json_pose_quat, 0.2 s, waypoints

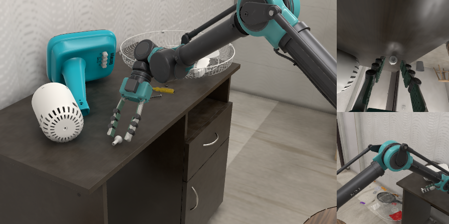R 954 -134 30, -5 71 -71, -100 -8 0, 44. Camera 266 836 712, 43 -78 -46, -87 -49 3
{"arm": {"position": [0.954, -0.134, 0.030], "rotation": [0.260, -0.678, 0.627, 0.281], "gripper": 0.044}}

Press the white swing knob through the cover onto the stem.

{"arm": {"position": [0.953, -0.130, 0.026], "rotation": [0.260, -0.676, 0.630, 0.280]}}
